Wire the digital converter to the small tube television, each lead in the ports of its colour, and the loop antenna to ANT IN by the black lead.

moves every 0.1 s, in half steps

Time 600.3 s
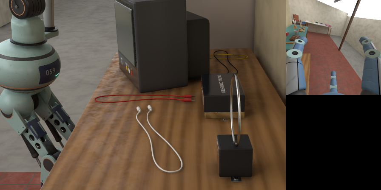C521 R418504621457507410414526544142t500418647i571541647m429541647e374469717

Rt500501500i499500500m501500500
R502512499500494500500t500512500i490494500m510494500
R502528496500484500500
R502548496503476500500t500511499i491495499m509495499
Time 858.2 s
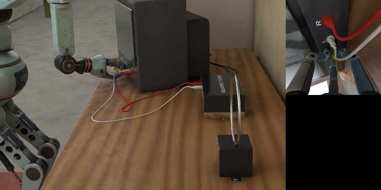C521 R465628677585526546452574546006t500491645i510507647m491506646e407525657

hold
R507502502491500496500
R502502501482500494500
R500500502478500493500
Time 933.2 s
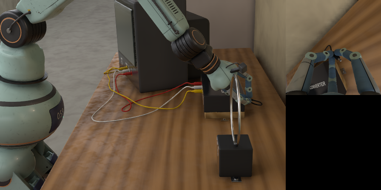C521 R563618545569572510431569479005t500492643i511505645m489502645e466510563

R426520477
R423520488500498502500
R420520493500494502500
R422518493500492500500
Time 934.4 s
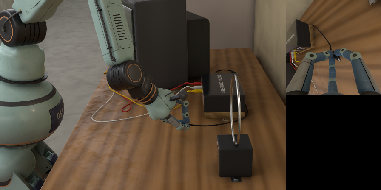C521 R515629530562572532442569457005t500492643i511505645m489501645e452506543

R438512451500472500500
R439512447500472500500
R444512448500474502500
R451510452500478502500
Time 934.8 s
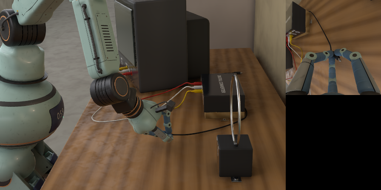C521 R502632519554572544451569447005t500492643i511505645m489501645e447511532

R464508464500482500500
R481504480
hold
hold
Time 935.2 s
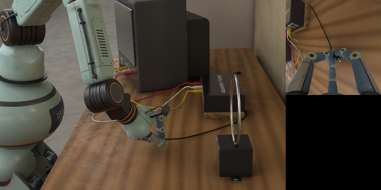C521 R498632515551572547455569444005t500492643i511505645m489501645e444514527

hold
R500500500
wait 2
R495504495502498500500
R486512487504496499500
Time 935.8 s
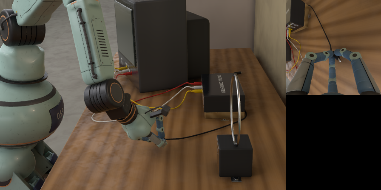C521 R498633515551572548455569444005t500492643i511505645m489501645e444514527

R481516482
R482516484503498497500
R487514491
R495516495m508499496
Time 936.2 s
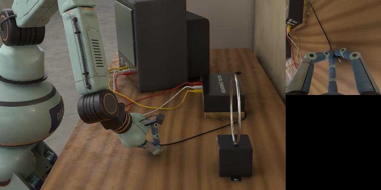C521 R494636512551569550457572445005t500492643i511505645m489501645e443518523

R500510498t500498500i494498497m506501497
Rt500492502i501502500m499505500
Rt500487504i507506502m492508502
Rt500488503i509506502m491509502
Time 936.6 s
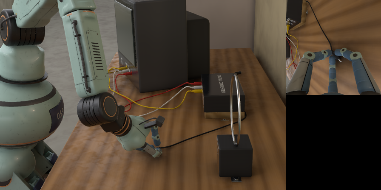C521 R494637512551570550457572445013t500485645i513507645m487505645e443519522

Ri508506502m492508502
R500502500m494507502
Ri504504501m494507502
Ri504504501m494508502
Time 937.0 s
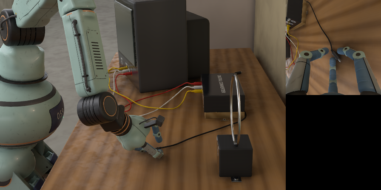C521 R494637512552569550457572445026t500477646i518510646m483508645e443519522

R500494500m494508503
R498480499i504504501m493509503
R492464492i501501501
R484452485i499499500m499501500
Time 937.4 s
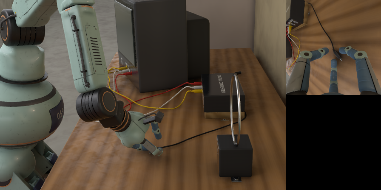C521 R493633511552570550457571445035t500477646i522513647m477516647e442516523

R481452482m503497499
R481456482m504496499
R486470487
Ri499499500
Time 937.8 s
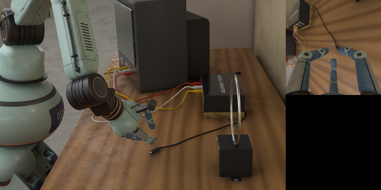C521 R490624508552570550457571445032t500477646i521512647m479513647e438510525

hold
R500500500m500499500
Rt500501500i499499500m501499500
R511494501500506500500t500503499i496498498m504497498
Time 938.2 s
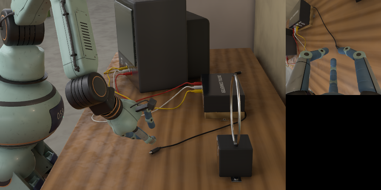C521 R490624507551570550457571445030t500477646i520511647m480512647e438510525

R526490504498516499500t500501500i499500500m501499500
R537486507496526499500
R539486509494534501500
R537486507495538503500
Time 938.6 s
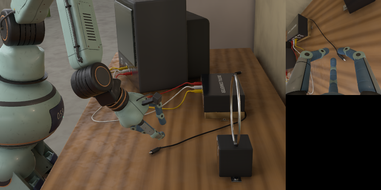C521 R498621509560571536446570453027t500478646i519511647m481511646e439505530

R531490507498538507500
R522494505500536510500
R516498506501536512500
R512500505501536512500
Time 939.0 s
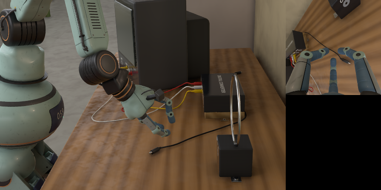C521 R502620509562575521432566467027t500478646i519511647m481511646e440500538

R510502506501536514500
R506504507503534514500
R501504506503534514500
R501506506503534514500
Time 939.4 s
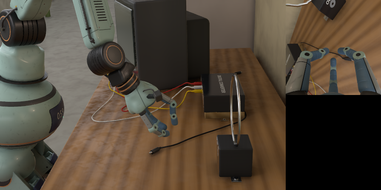C521 R503621510557582505419558492028t500478646i519511647m481511646e442496544

R501506506503536514500
R499504504503536514500
R499504504503536514500
R499504504503536512500
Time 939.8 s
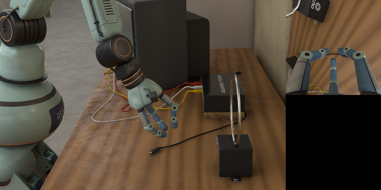C521 R503622511549587493414549516028t500478646i519511647m481511646e443493550

R499504504500536510500
R501502504500536508500
R500502502500536508500
R500500502498538507500
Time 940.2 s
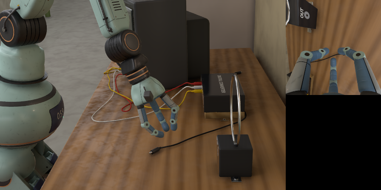C521 R502623511540590481419544539028t500478646i519511647m481511646e445492555

R504500501497538505500
R505500503497538503500
R504498501495538503500
R507496502494538500500
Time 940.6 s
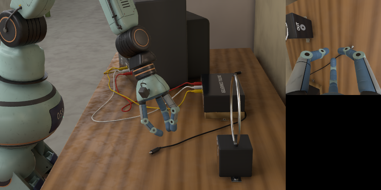C521 R503622511530590468433544560028t500478646i519511647m481511646e447492559

R507496502493536498500
R507496502491536496500
R507498504490536494500
R508498508490536492500
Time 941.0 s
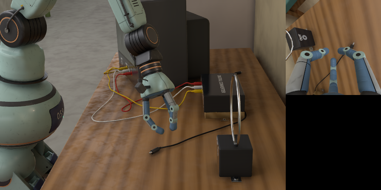C521 R504622511523586455452550572028t500478646i519511647m481511646e450493563

R506500509490536492500
R505502511488536495500
R503504512488536495500
R503506512488536493500
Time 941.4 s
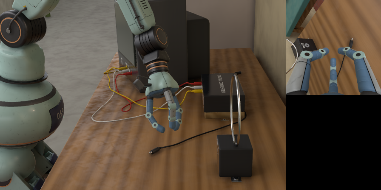C521 R505622513513581443476558577028t500478646i519511647m481511646e455496567

R500506510486534493500
R500508510486534495500
R502508510486534495500
R500510508485534498500
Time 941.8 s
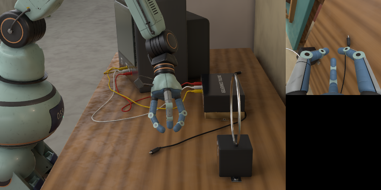C521 R505623515503575434496566575028t500478646i519511647m481511646e461501570

R501510506483534498500
R504512507484536500500
R504512507485536500500
R504512507486536501500
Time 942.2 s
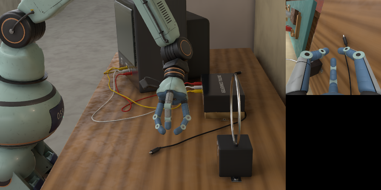C521 R505625517482566427517575564028t500478646i519511647m481511646e468510573

R504510509486534503500
R505512513488536503500
R504512517490536502500
R505512521491536504500
